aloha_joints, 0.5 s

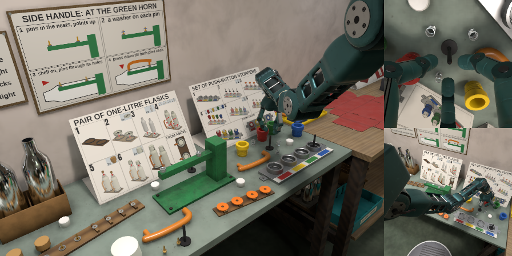R joints 38 37 60 -32 -73 -125, 475 -376 836, 0 0 -100, 0 100 0, 30, tips 0 -24 153, 20 12 152, -20 11 152. Torso joints 684. Base. Camera -46 627 1391, 63 -64 -44, -73 -68 -5
[0.658, 0.650, 1.047, -0.562, -1.271, -2.182, 0.20, 0.000, -0.024, 0.153, 0.020, 0.012, 0.152, -0.020, 0.011, 0.152, 0.684, 0.000, 0.000, 0.000]

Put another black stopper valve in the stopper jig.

[0.649, 0.658, 0.959, -0.578, -1.206, -2.127, 0.16, 0.000, -0.019, 0.152, 0.018, 0.010, 0.152, -0.017, 0.010, 0.152, 0.684, 0.000, 0.000, 0.000]
